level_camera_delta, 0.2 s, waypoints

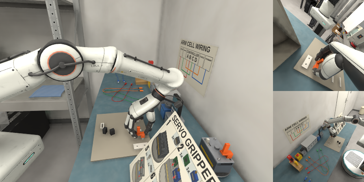R 36 464 498, 2 100 0, -98 2 -18, 32, tips 22 39 176, 34 93 178, 9 93 178, -14 60 80, -31 60 73. Base. Camera 518, 2 44 90, 100 -4 0

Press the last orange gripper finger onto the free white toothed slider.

R500486502500497500485t502523494i498489497m500488496r500500500l501500500 B500500500
